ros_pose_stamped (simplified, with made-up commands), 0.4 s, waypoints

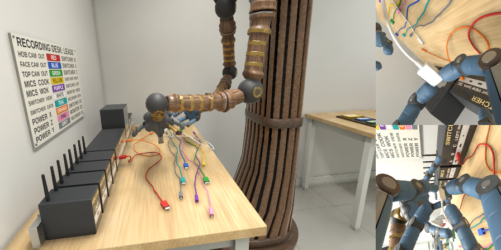R 437 -2 175, 85 50 -16, -45 55 -70, 38, tips 0 -29 179, 29 0 179, 0 29 179, -29 0 179. L 525 117 143, -2 -81 -59, -8 59 -80, 16, tips 0 18 162, 116 0 176, 0 -18 162, -119 0 176. Base. Camera 535 1170 436, -14 -96 -25, -99 15 -3
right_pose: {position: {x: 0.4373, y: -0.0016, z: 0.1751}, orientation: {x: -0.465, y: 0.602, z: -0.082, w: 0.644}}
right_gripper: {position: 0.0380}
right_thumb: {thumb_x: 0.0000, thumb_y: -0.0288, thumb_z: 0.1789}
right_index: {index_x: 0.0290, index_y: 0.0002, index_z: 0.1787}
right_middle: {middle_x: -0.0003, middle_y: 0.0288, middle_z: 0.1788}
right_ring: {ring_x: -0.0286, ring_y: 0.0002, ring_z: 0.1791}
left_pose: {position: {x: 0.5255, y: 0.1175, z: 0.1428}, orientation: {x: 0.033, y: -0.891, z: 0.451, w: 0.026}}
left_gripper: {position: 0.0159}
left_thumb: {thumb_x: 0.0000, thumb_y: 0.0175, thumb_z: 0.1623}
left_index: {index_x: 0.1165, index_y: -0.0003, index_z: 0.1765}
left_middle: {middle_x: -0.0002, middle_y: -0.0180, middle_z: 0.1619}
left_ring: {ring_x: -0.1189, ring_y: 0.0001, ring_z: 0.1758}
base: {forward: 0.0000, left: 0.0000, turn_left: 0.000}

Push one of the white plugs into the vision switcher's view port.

right_pose: {position: {x: 0.4373, y: -0.0019, z: 0.1750}, orientation: {x: -0.464, y: 0.602, z: -0.082, w: 0.644}}
right_thumb: {thumb_x: 0.0000, thumb_y: -0.0285, thumb_z: 0.1785}
right_index: {index_x: 0.0291, index_y: 0.0002, index_z: 0.1786}
right_middle: {middle_x: -0.0003, middle_y: 0.0291, middle_z: 0.1787}
right_ring: {ring_x: -0.0285, ring_y: 0.0002, ring_z: 0.1791}
left_pose: {position: {x: 0.5180, y: 0.0762, z: 0.1575}, orientation: {x: 0.039, y: -0.814, z: 0.578, w: 0.035}}
left_gripper: {position: 0.0011}
left_thumb: {thumb_x: 0.0000, thumb_y: 0.0118, thumb_z: 0.1584}
left_index: {index_x: 0.1155, index_y: -0.0003, index_z: 0.1775}
left_middle: {middle_x: -0.0003, middle_y: -0.0091, middle_z: 0.1561}
left_ring: {ring_x: -0.1166, ring_y: 0.0001, ring_z: 0.1770}
base: {forward: 0.0001, left: 0.0000, turn_left: 0.000}
